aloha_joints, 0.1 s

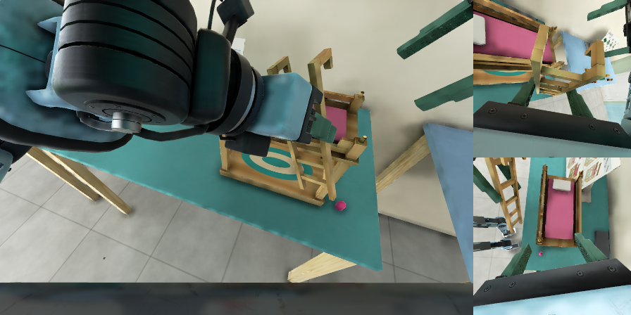R joints 138 68 -75 115 -63 84 -34, 451 -248 364, 25 48 -84, 97 -9 23, 87. L joints 115 19 -64 129 -113 73 77, 388 -88 318, 32 -72 -61, -61 -65 45, 61. Torso joints 370. Base. Head 0 53. Camera 201 0 503, 60 0 -80, 0 -100 0
[2.002, 0.338, -1.115, 2.248, -1.979, 1.276, 1.352, 0.55, 2.413, 1.179, -1.306, 2.001, -1.101, 1.458, -0.596, 0.79, 0.370, 0.000, 0.000, 0.000, 0.001, 0.924]

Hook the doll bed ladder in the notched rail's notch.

[2.068, 0.206, -1.263, 2.210, -2.121, 1.433, 1.501, 0.47, 2.477, 1.179, -1.328, 2.132, -1.282, 1.566, -0.490, 0.79, 0.371, 0.000, 0.000, 0.000, 0.003, 0.924]
